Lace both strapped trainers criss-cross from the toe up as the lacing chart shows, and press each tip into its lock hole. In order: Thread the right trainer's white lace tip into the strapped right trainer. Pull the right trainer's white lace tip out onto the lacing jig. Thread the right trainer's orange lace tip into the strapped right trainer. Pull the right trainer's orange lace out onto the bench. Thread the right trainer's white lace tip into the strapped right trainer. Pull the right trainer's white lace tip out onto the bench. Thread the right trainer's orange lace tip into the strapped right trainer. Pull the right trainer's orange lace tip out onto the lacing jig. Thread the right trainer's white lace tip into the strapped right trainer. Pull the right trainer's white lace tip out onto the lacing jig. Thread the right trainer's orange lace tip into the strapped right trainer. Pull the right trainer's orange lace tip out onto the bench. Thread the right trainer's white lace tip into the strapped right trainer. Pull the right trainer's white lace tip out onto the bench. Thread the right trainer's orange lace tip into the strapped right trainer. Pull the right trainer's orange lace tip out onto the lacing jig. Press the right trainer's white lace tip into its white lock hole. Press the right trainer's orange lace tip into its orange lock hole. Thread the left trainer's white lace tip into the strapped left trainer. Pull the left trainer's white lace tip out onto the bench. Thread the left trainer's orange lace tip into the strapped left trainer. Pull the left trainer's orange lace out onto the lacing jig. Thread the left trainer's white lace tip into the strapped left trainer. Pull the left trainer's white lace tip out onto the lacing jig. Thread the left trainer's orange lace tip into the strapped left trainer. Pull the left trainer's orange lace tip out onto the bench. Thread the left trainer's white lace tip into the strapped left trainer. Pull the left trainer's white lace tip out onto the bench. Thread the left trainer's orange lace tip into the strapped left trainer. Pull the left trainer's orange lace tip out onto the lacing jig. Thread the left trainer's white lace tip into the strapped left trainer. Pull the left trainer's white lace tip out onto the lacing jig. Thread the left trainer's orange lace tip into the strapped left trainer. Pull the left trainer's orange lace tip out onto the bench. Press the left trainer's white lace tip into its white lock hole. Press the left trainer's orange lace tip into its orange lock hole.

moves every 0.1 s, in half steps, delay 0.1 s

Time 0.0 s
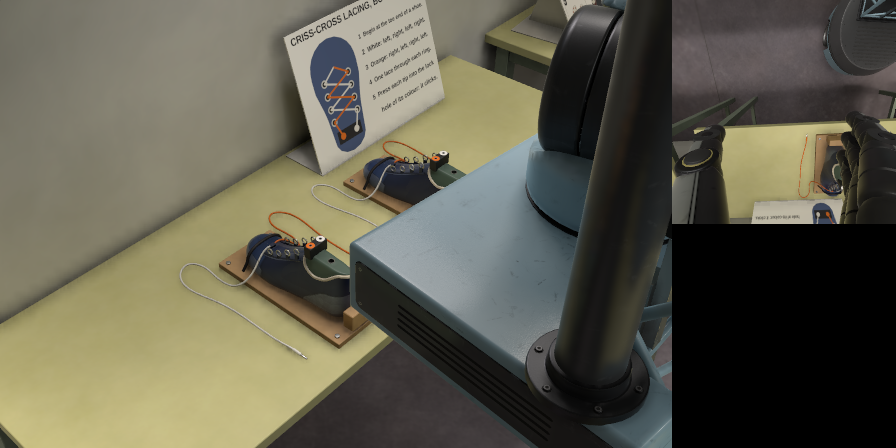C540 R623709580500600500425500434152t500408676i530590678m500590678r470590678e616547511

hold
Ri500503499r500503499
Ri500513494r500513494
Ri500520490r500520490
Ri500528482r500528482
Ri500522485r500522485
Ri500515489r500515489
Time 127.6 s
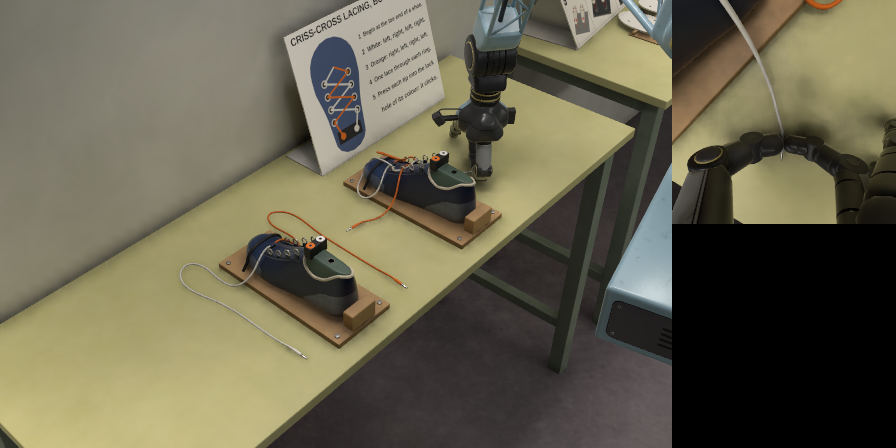C540 R569772622499600502496498600000t500487657i530625657m500509660r470624657e582602567

Rt500501499i500498502m500496498r500498501
Ri500496504r500497502
Rt500502499i500495505m500495498r500496504
Ri500495504m500495498r500496504
Rt500503499i500498502m500494497r500495504
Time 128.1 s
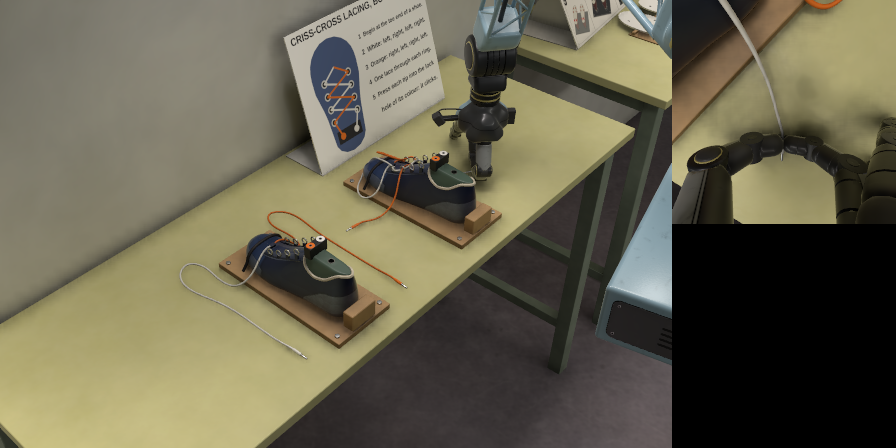C540 R569773622499600502496498600000t500487657i530621660m500508659r470621660e582602567

R502498501
R502484511501502498500t500504499i500497502m500493497r500499501
R500466527503506500500t500505498i500498502m500492496r500495503
R495454544504510501500i500497502m500491495r500495504
R495450556503512502500t500506497i500495504m500490494
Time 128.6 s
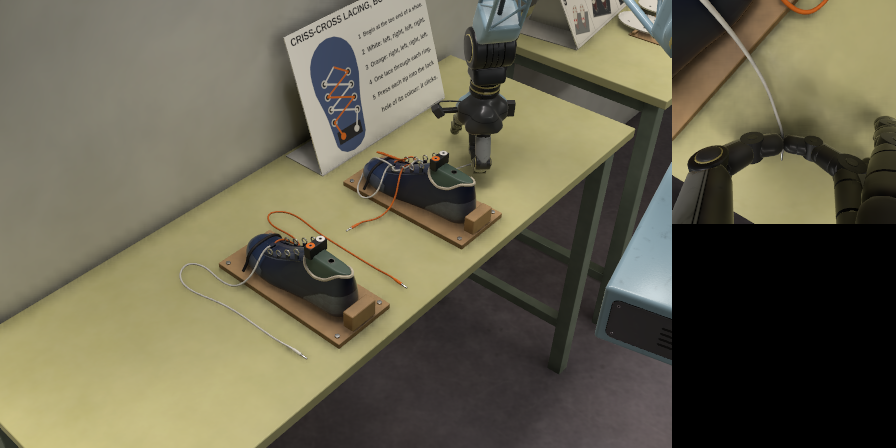C540 R569768626499600503498497600000t500487657i530618663m500508660r470616664e581600566

R495450566503514502500i500494504m500489494r500492505
R494448571504516501500t500507496i500493505r500494504
R494446571506516502500i500494504m500488493r500493504
R492448571507516500500t500508495i500493504m500487492r500493504
R496448572507518500500
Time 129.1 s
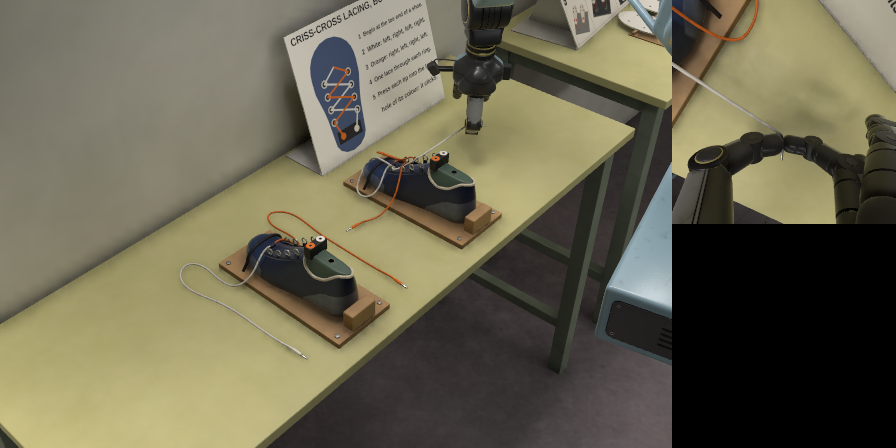C540 R568755643499600507512493599000t500487658i530609669m500508660r470607670e581597565

R489452562507520500500t500509495i500494503m500486491r500493504
R482458544509528502500i500493503m500485491r500494503
R470472517510540500500t500510494i500494503m500484490
R455484486513552500500r500499500
R446496465515558496500t500511494i500501500m500483489r500502499
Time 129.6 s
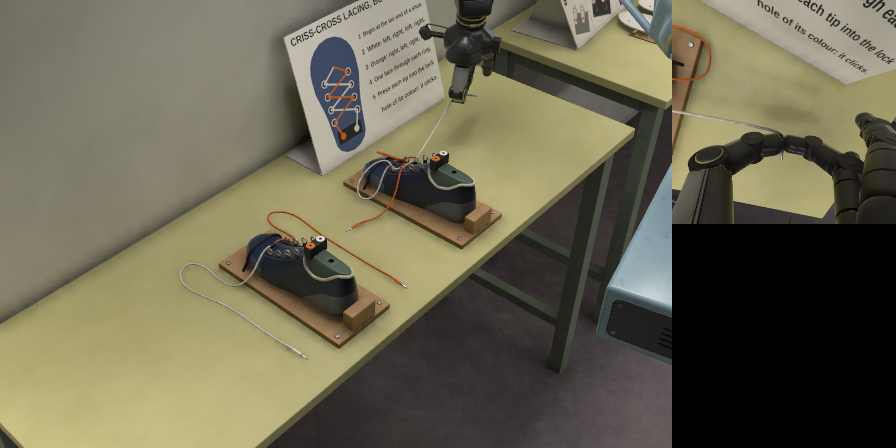C540 R563744654501599514538486591000t500488658i530600674m500508660r470598675e575597562

R446502452514558495500t500511493m500482488r500504498
R448508446512556494500t500512493i500503498m500481488
R451508446510556493500m500480487
R450506447510558490500t500513492i500501499m500480486
R450506447510558490500m500479486
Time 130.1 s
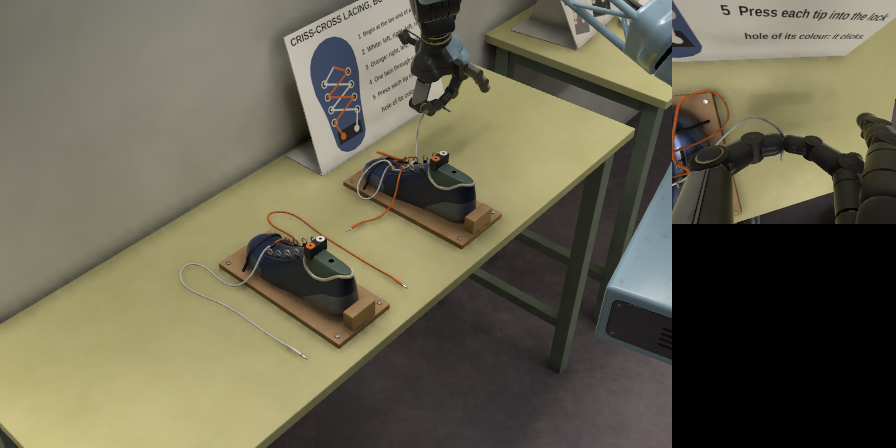C540 R550745642514597521578476558000t500488658i530602673m500508660r470601673e548598545

R450504447510558490500t500514491i500499501m500478485
R454502445508564489500m500477484r500499500
R459500442505570486500
R468500436504574485500t500515490i500498501m500476483r500498501
R483500432504574485500
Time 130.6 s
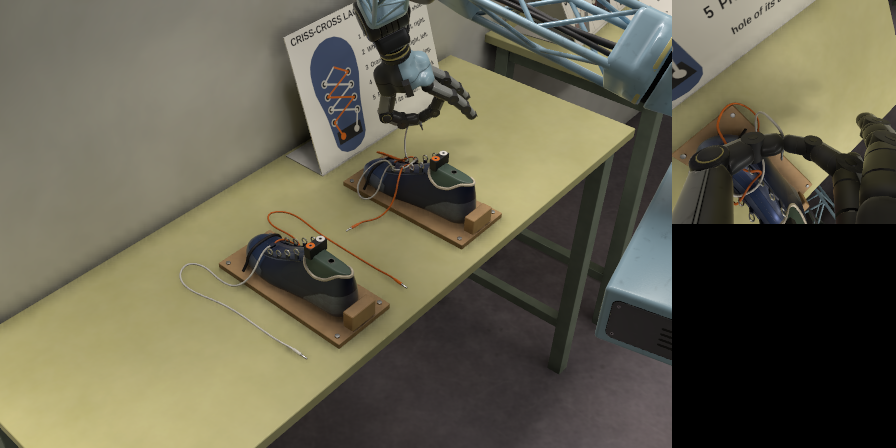C540 R539745627534593514594466503000t500488658i530601673m500508661r470600673e524612525

R500504433501564488500t500516490i500497501m500475482r500498501
R514510438498548489500t500516489i500497501m500474481r500497501
R516510455498530493500
Rt500517488i500498501m500473479r500498501
R506502495498504499500
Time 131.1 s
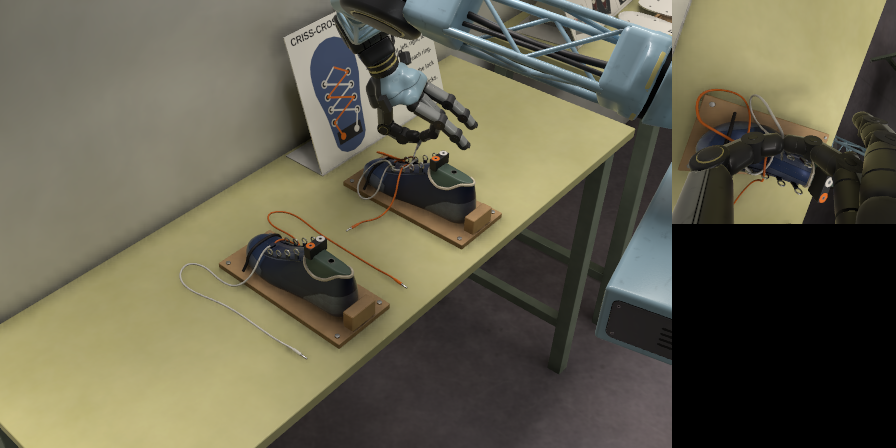C540 R539746612544590498583459463000t500488658i530597675m500508661r470597675e517622517

Rt500516489i500497502m500474481r500497502
Rt500513492i500495502m500479486r500495503
Rt500510494i500493503m500484490r500493503
Rt500509495i500496502m500486491r500496501
R500500500i500500501r500499500
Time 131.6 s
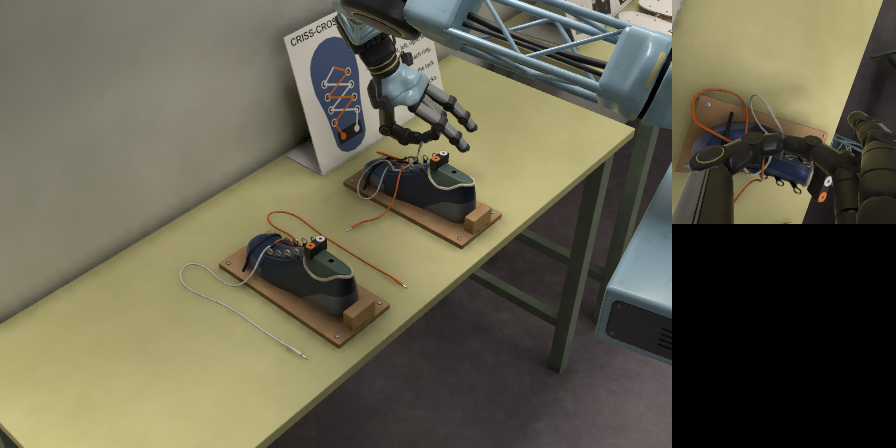C540 R540747612544590497583458462000t500488658i530591677m500508661r470591678e517622517

Ri500502499r500503499
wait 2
R495500486i500502499r500501499
R490500470
R486500459
R486500462
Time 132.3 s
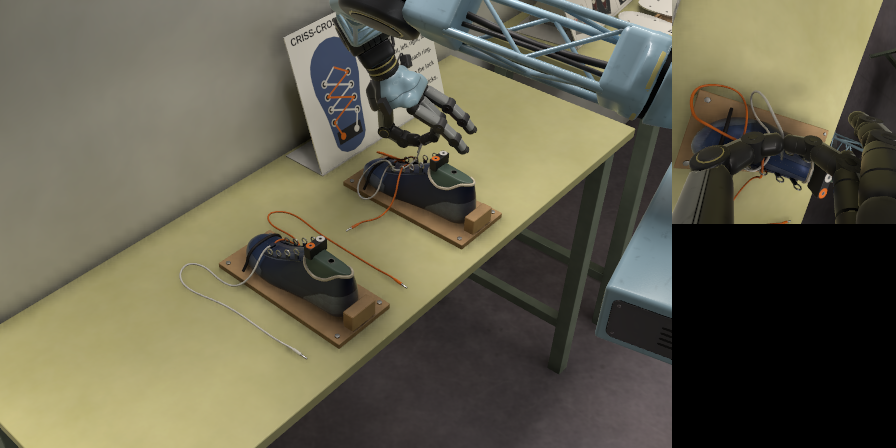C540 R539747610544590497583458462000t500488658i530593677m500508661r470594676e516621515

R490506473
R495512484
R499512492
hold
hold
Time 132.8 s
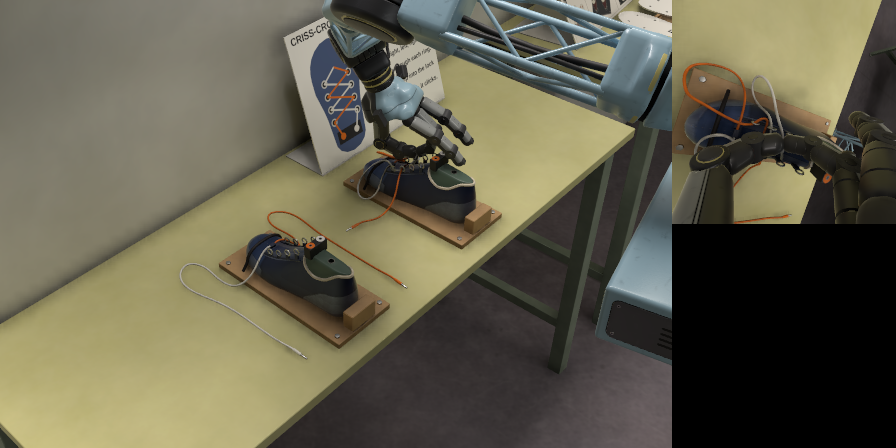C540 R537749603544590497583458462000t500488658i530594676m500508661r470594676e514621510

R498500499
hold
hold
R502498501
hold
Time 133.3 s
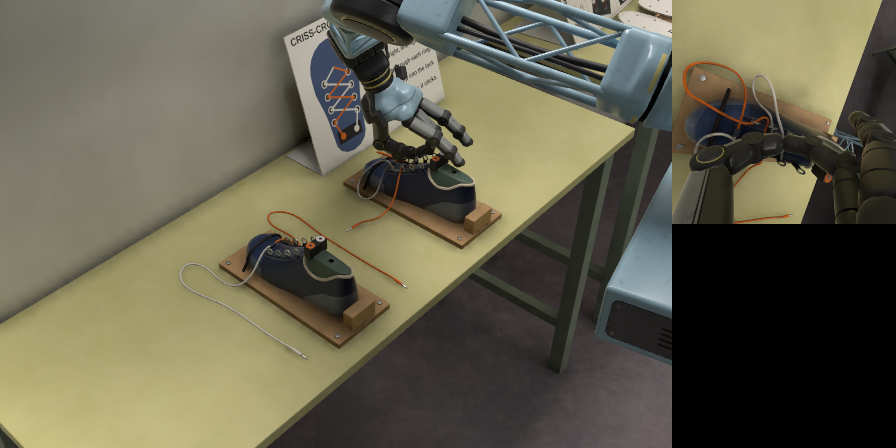C540 R537749603544590497583458462000t500488658i530594676m500508661r470594676e514621510

R498500496
R496500489
R494500485
R494500485
R494502485
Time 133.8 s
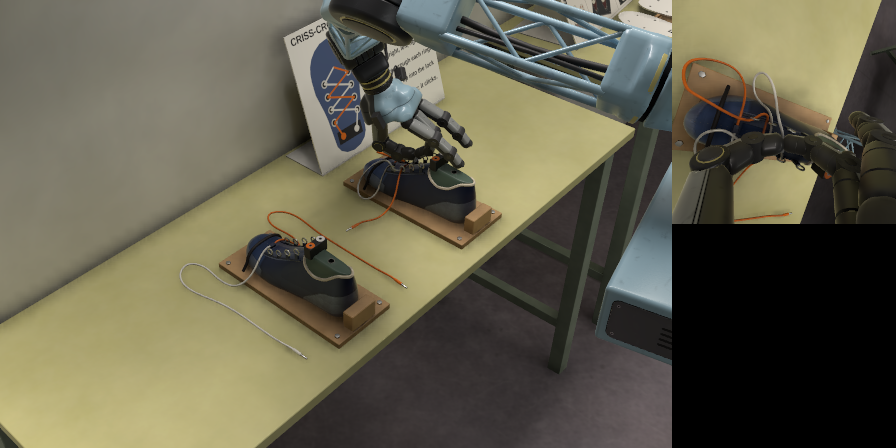C540 R536749601544590497583458462000t500488658i530594676m500508661r470594676e513620509

R495502486497500500500
R496502489490502503500
R498502493485502506500
R500502497489502504500t500510494m500484490
Rt500509495m500486491
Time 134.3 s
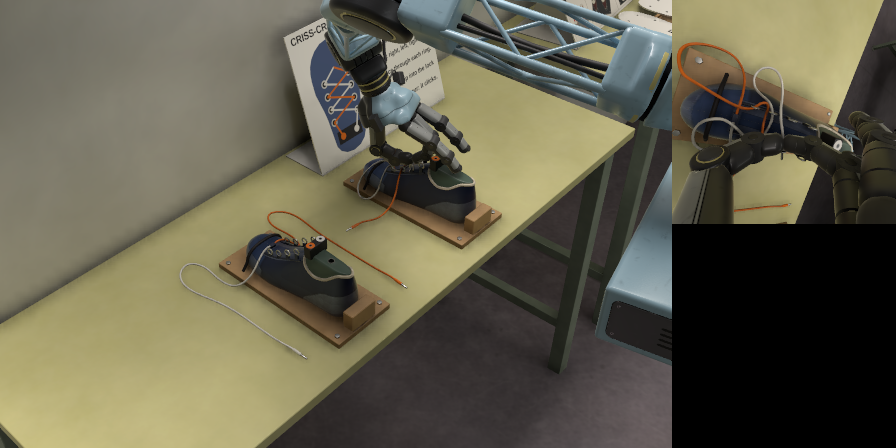C540 R535749598542590492583458464000t500488658i530594676m500508661r470594676e514619510

R498500496
R498500499
R502500501
hold
Ri500501500
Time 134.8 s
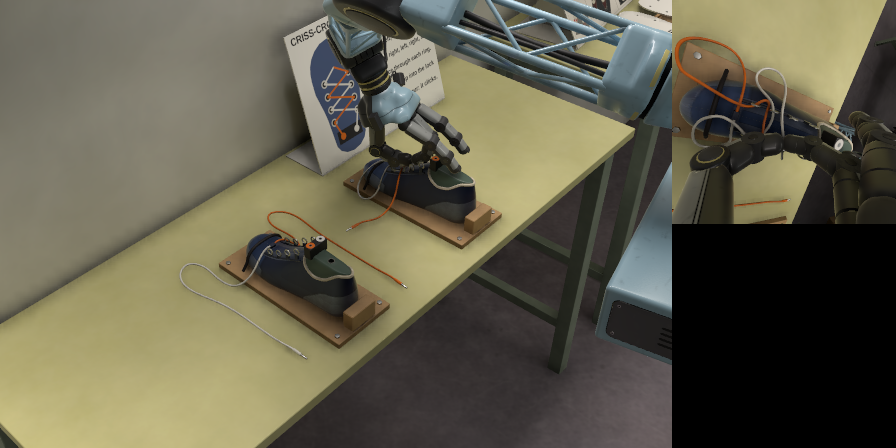C540 R534749598542590490583458464000t500488659i530594676m500508661r470594676e515619511

Rt500506496i500506497m500489493r500506498
Rt500500498i500517491m500499497r500518490
Rt500494500i500522487m500507499r500524486
Rt500493500i500521486m500509499r500521487
Rt500493500i500517488m500509500r500516488
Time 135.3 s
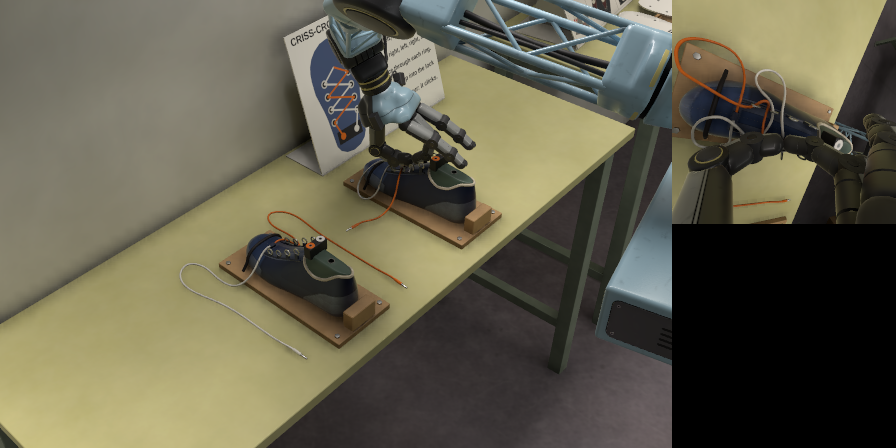C540 R534749598542590490583458464001t500486658i530612667m500510660r470613666e515619511

Rt500496500m500505501
hold
hold
hold
Rm500499500
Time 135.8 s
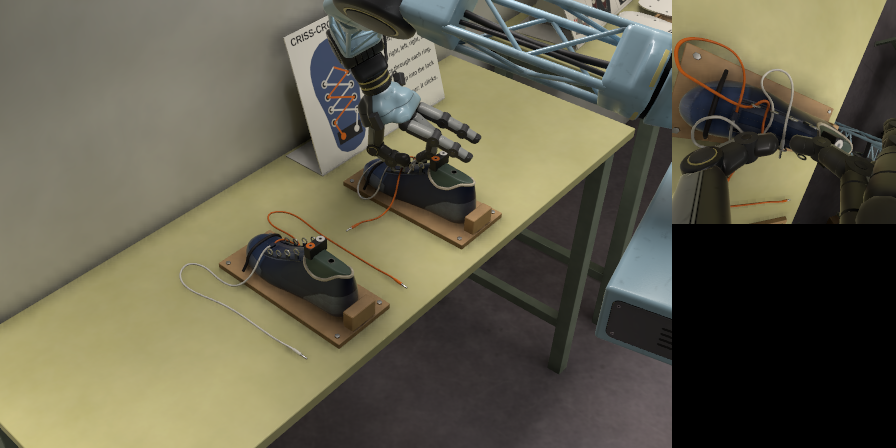C540 R534749598542590490583458464013t500481658i530624657m500517661r470625657e515619511

R497496500
R494490501
R493480502499492504500
R494472501498482509500t500501500
R496470499496460515500
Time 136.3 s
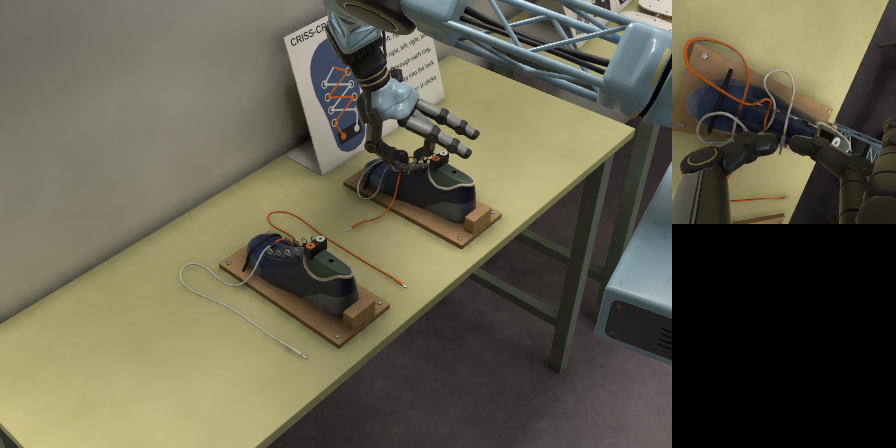C540 R533747598541591491585459468013t500481658i530624657m500516660r470625657e515617511

R498474496493436520500
R499482494492422521500
R501488496490416520500
R499494494488412516500
R498494493485410514500
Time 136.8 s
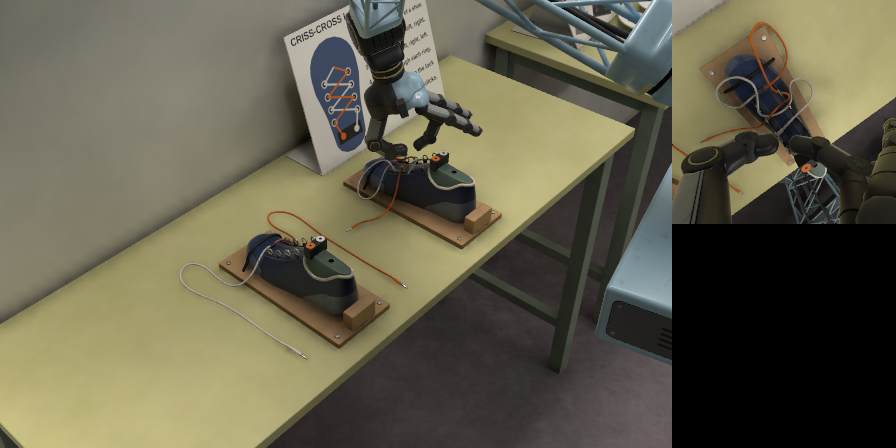C540 R533742598525597505592474529012t500481658i530624657m500516660r470625657e522596512

R498496493483410510500
R498494496480408507500
R498496496479406504500
R498494499477404500500
R498496496477404498500
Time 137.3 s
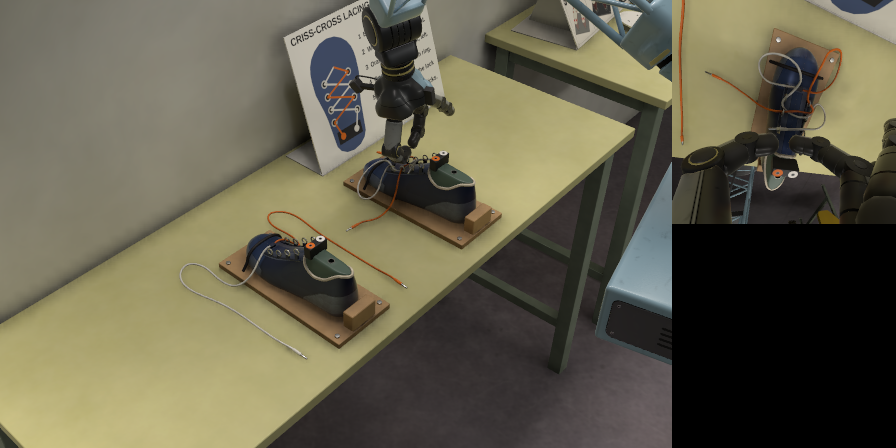C540 R532741596515599504539490591012t500481658i530624657m500516660r470625657e538582524

R495496496478404493500
R496498495480404490500
R496498495484404485500
R496500495488404483500
R494510495490404483500
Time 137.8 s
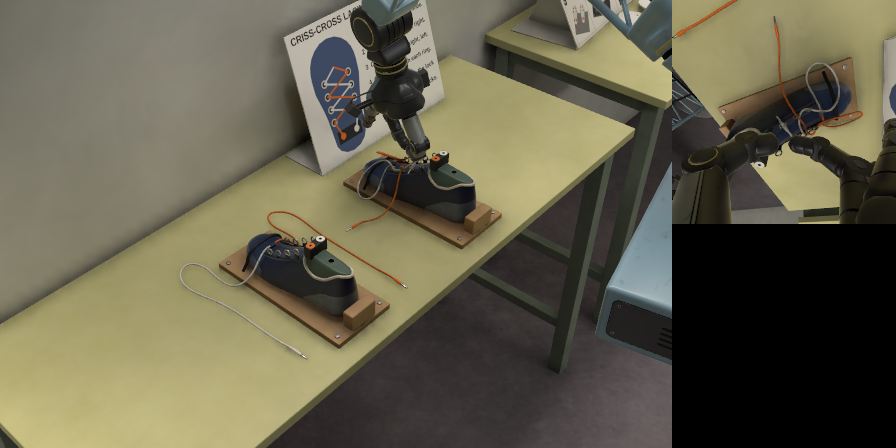C540 R531740595522598503454508588012t500481658i530624657m500516660r470625657e546580531

R498516496495414484500
R500512497497450490500
hold
hold
R498500499500500500500
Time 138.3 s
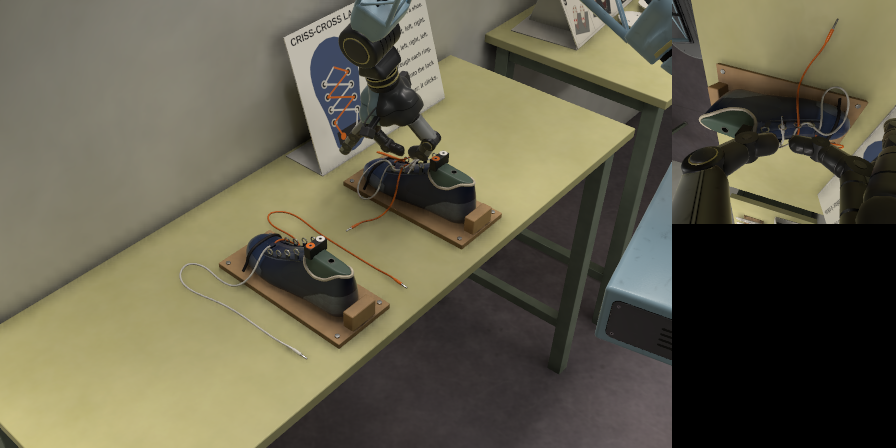C540 R530742595527596511419517556012t500481658i530624657m500516660r470625657e543581530

hold
hold
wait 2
R504500501
hold
R503500502
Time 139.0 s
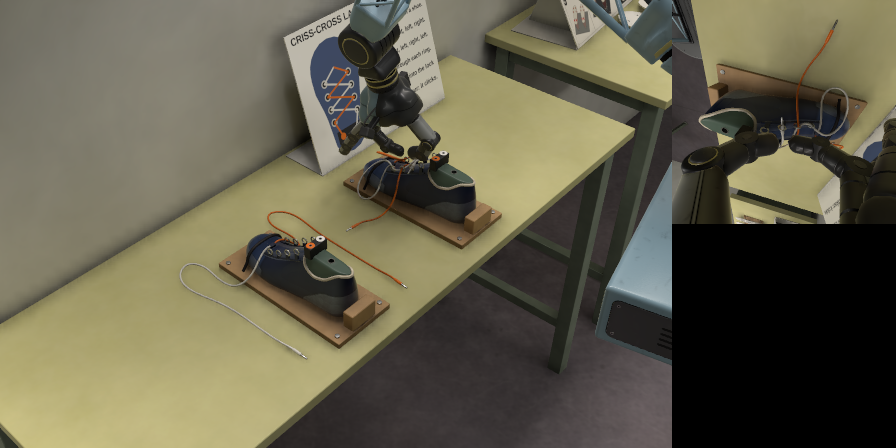C540 R530742595527596511419517556012t500481658i530624657m500516660r470625657e543581530

hold
hold
R498510493512502481500e454528468
R494522488522504464500e413562442
R484530481528504453500e396588429
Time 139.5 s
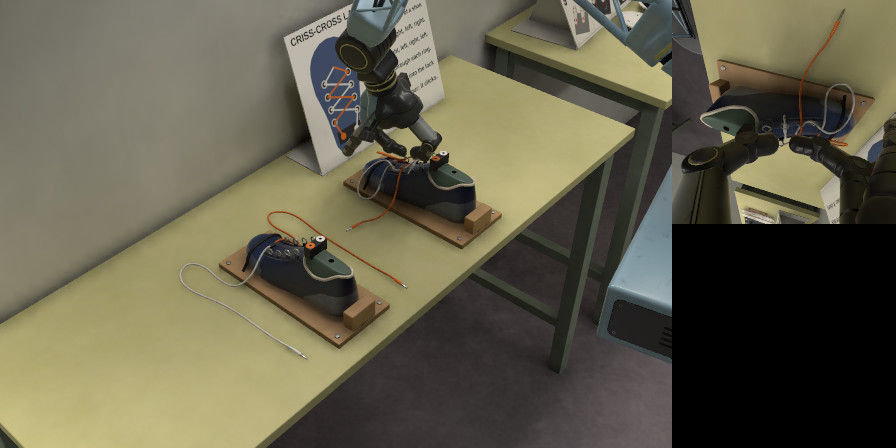C540 R531744595535593515421521557011t500482658i530624657m500516660r470625657e540583528

R491528486529504452500e398602423
R499524492526502459500e414598431
R502522494517502470500
R506520499510500483500
R510518503
